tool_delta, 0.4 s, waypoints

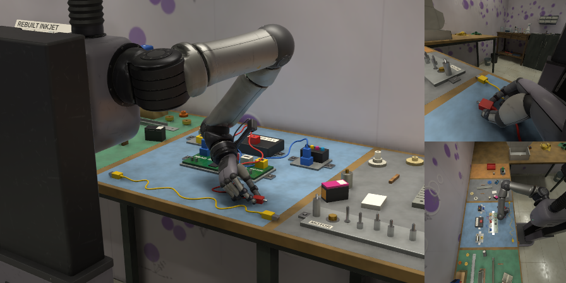R 75 600 1371, 65 71 -28, -40 0 -92, 7, tips 14 25 105, 13 54 106, 5 37 63, -8 34 56. Base. Camera 611, -1 32 95, 100 3 0

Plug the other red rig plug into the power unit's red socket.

R499500501500500500493t500511496i502487495m500500497r500500497 B500500500
